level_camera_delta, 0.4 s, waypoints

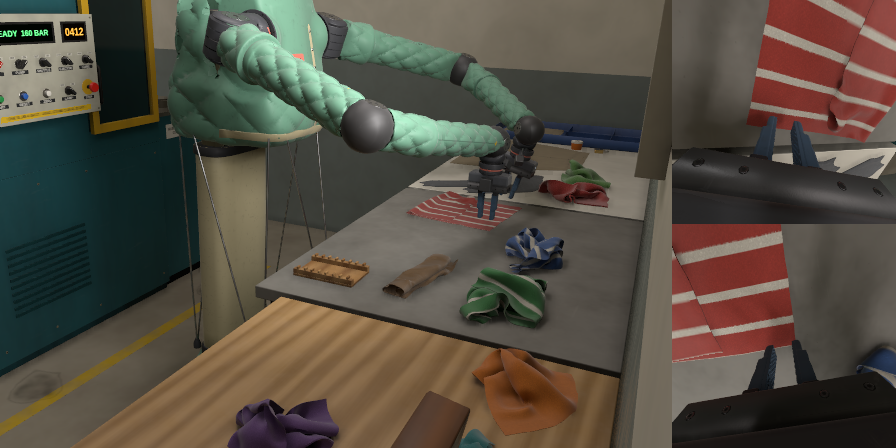R 437 549 1730, -1 100 0, 86 0 -50, 23. L 547 543 1937, -20 97 11, -83 -22 51, 21. Base. Camera 1393, 1 32 95, 100 -2 0

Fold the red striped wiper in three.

R500501500500501500500 L524511495486506478500
